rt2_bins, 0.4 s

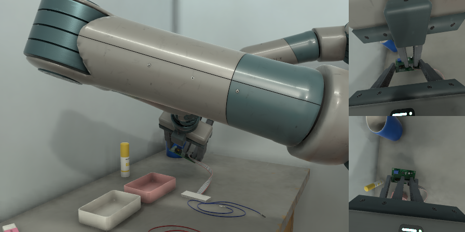R 636 321 74, 19 30 -93, -57 -74 -36, 18. L 642 337 72, 73 -23 -65, -56 -75 -36, 84. Camera -239 615 329, 95 -26 -17, -27 -96 0

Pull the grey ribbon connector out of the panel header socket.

0 128 128 128 128 128 128 255 128 128 128 128 128 128 107
